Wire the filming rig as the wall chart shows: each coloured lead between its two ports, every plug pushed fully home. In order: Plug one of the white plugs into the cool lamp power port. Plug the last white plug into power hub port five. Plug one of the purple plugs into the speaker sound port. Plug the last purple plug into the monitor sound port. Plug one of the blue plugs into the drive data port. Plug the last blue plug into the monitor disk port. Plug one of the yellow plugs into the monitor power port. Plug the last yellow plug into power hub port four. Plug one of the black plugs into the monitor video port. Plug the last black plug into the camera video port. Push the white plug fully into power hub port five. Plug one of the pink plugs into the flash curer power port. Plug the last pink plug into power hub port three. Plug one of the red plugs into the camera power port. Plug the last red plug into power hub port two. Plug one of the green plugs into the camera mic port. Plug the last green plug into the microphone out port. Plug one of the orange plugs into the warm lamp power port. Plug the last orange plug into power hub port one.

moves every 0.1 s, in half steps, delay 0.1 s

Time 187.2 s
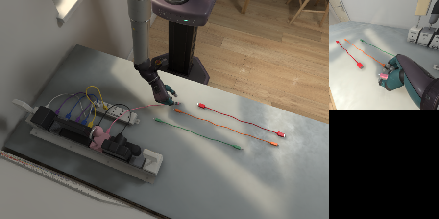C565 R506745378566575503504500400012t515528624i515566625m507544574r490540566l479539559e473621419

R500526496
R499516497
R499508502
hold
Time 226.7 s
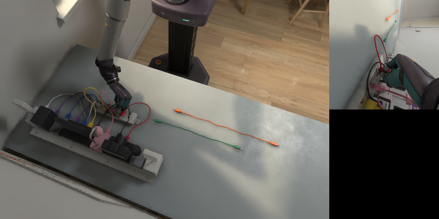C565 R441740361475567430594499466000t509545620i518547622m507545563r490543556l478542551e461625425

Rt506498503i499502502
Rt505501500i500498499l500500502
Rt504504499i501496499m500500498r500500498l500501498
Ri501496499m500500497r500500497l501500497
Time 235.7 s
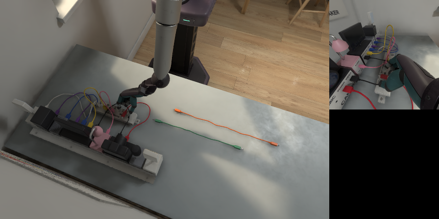C565 R448733357470576442411500545016t515525624i515569625m506544574r490540566l479539560e499617414

hold
hold
hold
R496506505
R492514508
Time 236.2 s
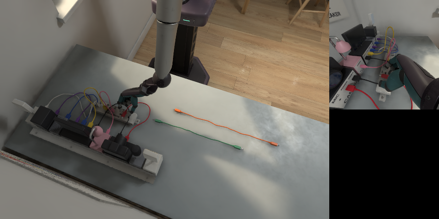C565 R449732357470576442411500545016t515525624i515569625m506544574r490540566l479539560e499616415

R489528510497498501500
R486536513
R488538512
R492532509
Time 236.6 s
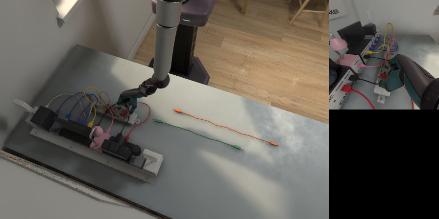C565 R447737358470575441410500545016t515525624i515569625m506544574r490540566l479539560e499619413

R496524505
R497516503
hold
hold
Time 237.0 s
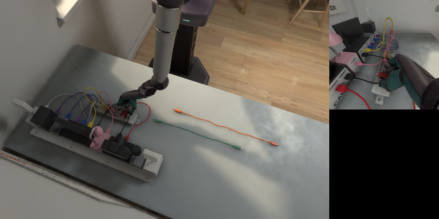C565 R446741359470575441410500545016t515525624i515569625m506544574r490540566l479539560e499623411

R499500502
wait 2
Rt500504500i500495500
hold
Ri500495500
Rt500503500i500495500
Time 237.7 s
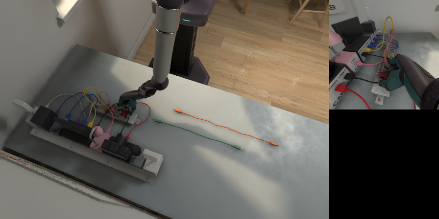C565 R446741359470575441410500545012t515528624i515566625m506544574r490540566l479539560e499624411

Rt500503500i500497500
Ri500501500
Rt500503501
Rt500503501
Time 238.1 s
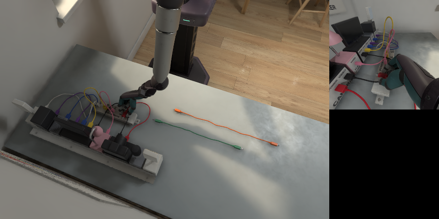C565 R446741359470575441410500545007t515531624i516563626m506544574r490540566l479539560e499624411

Rt499504500
Rt499506500
Rt500506498i500494499
Rt501508497i501491498m500500498r500500498l500500498
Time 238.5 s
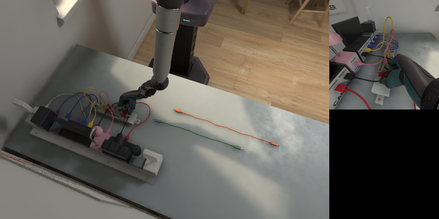C565 R446741359470575441410500545005t515534625i516565626m506544574r490540566l479539560e499624411

Rt501508497i501491498m500500497r500500497
Rt500507498m500500497l500500497
Rm500500497r500501497
Rl500501498
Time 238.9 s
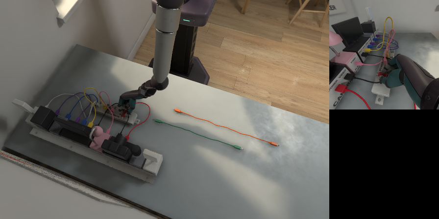C565 R446741359470575441410500545001t516537624i516562625m506544571r490540563l479539557e499623411

hold
hold
R499488502r500500501
R500474504500498500500l501500501
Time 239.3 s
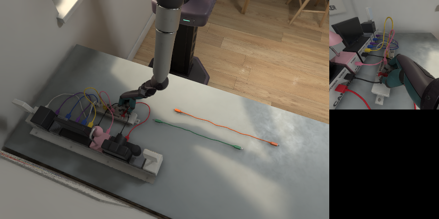C565 R446741359470575441410500545001t516537624i516561625m506544569r490541561l478540555e499623411

R499456506504492500500m500500501
R500446511510482502500t501506498i501493498m500500501
R500448515520462504500t501507498i501492498m500500499r500500498l500500498
R499460523532442507500t501507498i501491497m500500497r500500497
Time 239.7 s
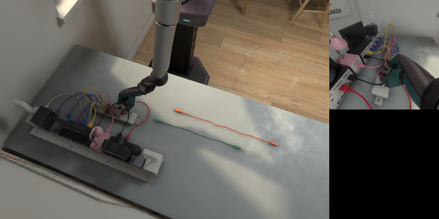C565 R446734360474577442408498539000t516539623i516560625m506544570r490541562l479540556e499618414

R501470529539428510500t500508497i501489496
R502476531543422516500t500507498i501493498m500500497r500501497l500501498
R504478532541420520500t499498502i500502502m500500507r500499506l500499505
R506480531540420524500
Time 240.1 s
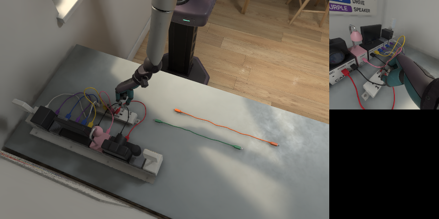C565 R447729364490588453401487497000t516543622i517554624m506544567r490541559l478541554e498609420

R508480532538420527500t499500501i500500501
R508482527528432525500i500497501
R505488518517458516500t500502500i500496500
Ri501495499
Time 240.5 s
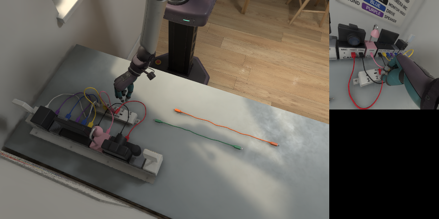C565 R448727369493595469415478452000t515542624i516555626m506544574r490540566l478539559e495603425

Rt501510497i502489496m500500499r500500499l501500499
Rt501507498i501493498m500500497r500500497l501500497
Rt500505499i500496499
Rm500500497r500500497l500500497
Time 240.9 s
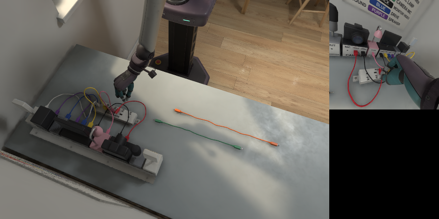C565 R449726370493595470418477448000t515542624i517553626m506544572r490540564l479539557e493602426

Rm500500497
R502496505t501502499i501498499m500500499
R502492510t501494500i500505500m500500502r500500502l500500502
R504488515499508497500t500488500i499511500m500500504r500501504l500500504
R505486518494520493500t500488500i498510500m500500504
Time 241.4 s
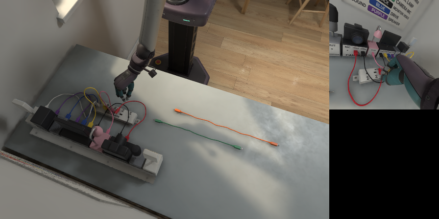C565 R449726370493595470417477448000t515540625i517556626m506544571r490540563l479539557e494601426

R506492516488542488500m500500502r500500502
R505500513483564484500
R505506509477580482500
R507510505473588482500e559526473
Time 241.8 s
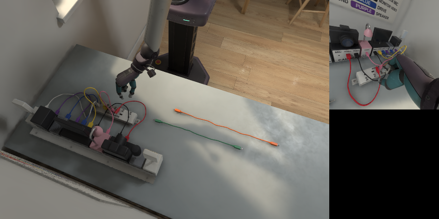C565 R450725373491593465406481473009t515530625i515564626m506544574r490540566l478539559e499601426

R509510504469590487500e539528475
R508512506467592490500
R508514506466592494500
R509514504466590498500
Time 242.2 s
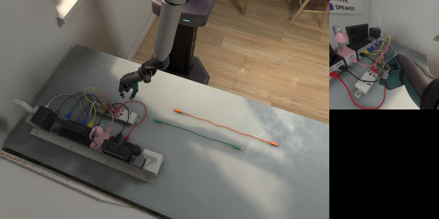C565 R450726372478587456404489527009t515530625i515564626m506544574r490540566l479539559e507605422

R509516504466588503500
R508520506470582504500
R501532513478564506500
R492544518485542504500
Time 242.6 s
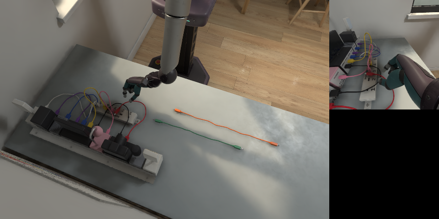C565 R451729373454578457430498571009t515530625i515564626m506544574r490540566l479539559e507612417

R486546522
R487538520497508501500
R490524513
hold
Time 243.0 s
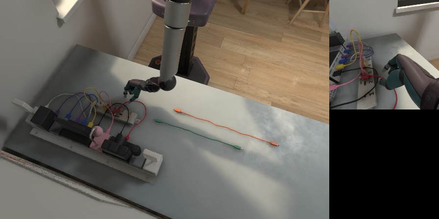C565 R449736376447575461440500580009t515530625i515564626m506544574r490540566l479539559e507620412

hold
hold
R499502502
R499508502
R499516502
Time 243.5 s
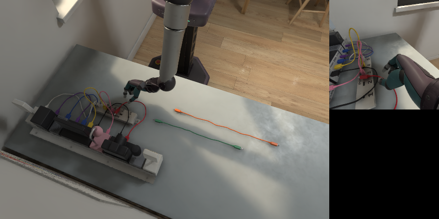C565 R449737376447576461440500580009t515530625i515564626m506544574r490540566l479539559e506621412

R499524502
R498528504
R498530504e507526488
R499524502
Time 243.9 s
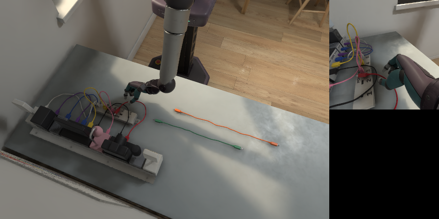C565 R449741376447576461440500580009t515530625i515564626m506544574r490540566l479539559e506624410

R501518503
hold
hold
hold
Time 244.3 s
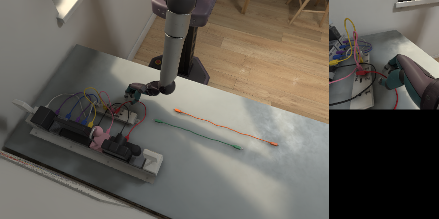C565 R449744376447575461440500580009t515530625i515564626m506544574r490540566l479539559e507627409

hold
Rt500506500i501494500
hold
Rt500506500i501493500
Rt500505500i501493500
Rt500505500i501494500
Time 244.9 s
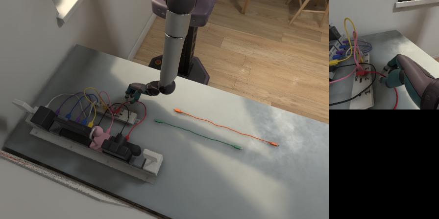C565 R449744377447576461440500580001t515535625i516558626m506544574r490540566l479539559e507627409

Rt500505500i501494499
Rt500506499i501493498
Rt500507499i501493498
Ri500495499
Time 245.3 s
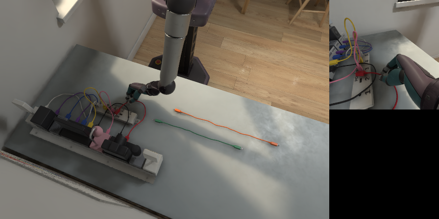C565 R449744377447576461440500580000t515539625i517554626m506544574r490540566l479539559e507627409

Rt500509497i501491497m500500499
Rt501515494i503484494m500500497r500500497l501500498
Rt502521492i504479492
Rm500500497r500500497l501500497
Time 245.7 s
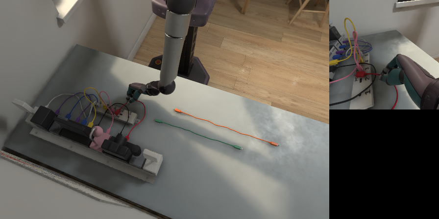C565 R449744377447576461440500580000t516538625i517552626m506544573r490540565l479539559e507627409

Rt501523492i503480492m500500497r500500497l501500497
Rm500500497
R499498502m500500497r500500497l500500498
R499490502m500500497r500500497l500500498
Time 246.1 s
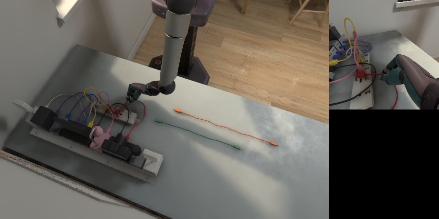C565 R449744377447576461440500580000t515539625i516552626m506544569r491540561l480539555e507627409

R499480502m500500497l500500498
R502468505500504500500m500500497r499501498l500501498
R508460508500512500500m500500497
R522466514498526499500m500501498r499501499l500501499
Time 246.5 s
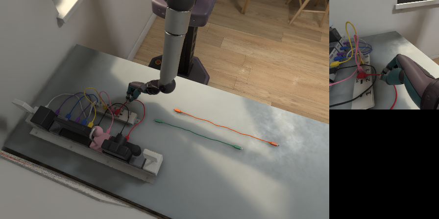C565 R449741377447576462441500581000t515540625i516553626m506544565r490540558l479540553e507625410

R534476521498540499500m500501498r500501499l500501499
R547488527500552500500
R550494530500560500500r500501499l500501499
R552500531500562500500r500501499
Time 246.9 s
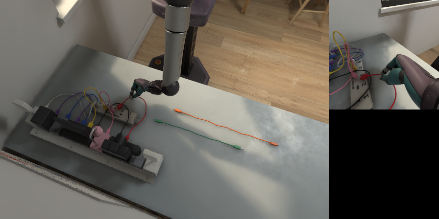C565 R455737381439575474461500592000t515540625i516553626m506545563r490541557l478541552e506623411

R550502530500560500500
R545514528500556500500r500502499
R536528522500552500500
R530542517500548500500e463562480
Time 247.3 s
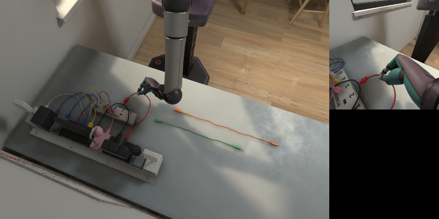C565 R463738386434575496495500600000t515540625i516553626m506545562r490543556l478542551e504627409

R523548512500542500500e449566482
R518544510500534500500e451558488
R511534509500524500500e464544493
R506518507500514500500
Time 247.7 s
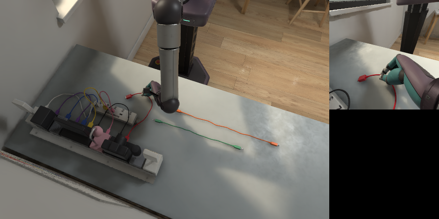C565 R467746388435575512519500598000t515540625i516553626m506545562r490543556l478542551e497637406

R503508503
hold
hold
hold
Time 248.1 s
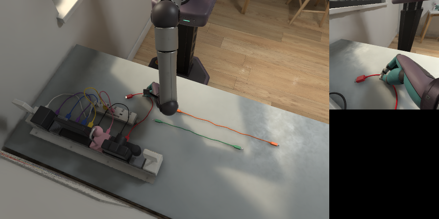C565 R468748389436575515523500597000t515540625i516553626m506545562r490543556l478542551e495641405

hold
hold
Ri504480492
Rt501514495i502487495m500499503r500499502l500499501
Rt500500498i500501499m500498507r500499503l500499503e488502502
